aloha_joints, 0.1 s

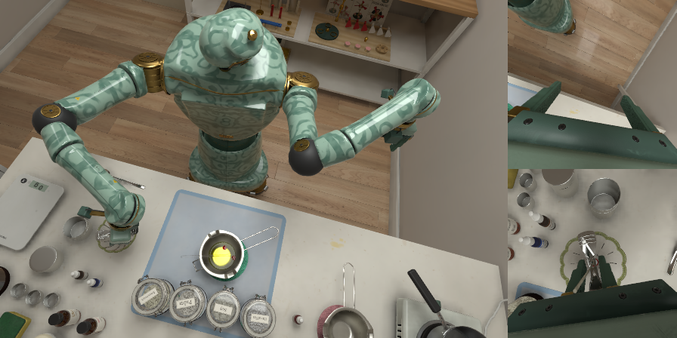R joints 127 35 -109 93 -135 117 90, 624 -267 76, 11 -39 -91, -96 -27 0, 24. L joints 125 -5 58 120 5 141 1, 318 473 240, 0 0 -100, 0 100 0, 110. Torso joints 122. Base. Camera 781 82 913, -45 4 -89, -8 99 9
[2.184, -0.092, 1.020, 2.095, 0.088, 2.459, 0.022, 1.00, 2.210, 0.617, -1.904, 1.617, -2.361, 2.037, 1.570, 0.21, 0.122, 0.000, 0.000, 0.000]

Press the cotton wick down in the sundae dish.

[2.184, -0.092, 1.020, 2.095, 0.088, 2.459, 0.022, 1.00, 2.227, 0.617, -1.905, 1.617, -2.355, 2.050, 1.557, 0.21, 0.122, 0.000, 0.000, 0.000]
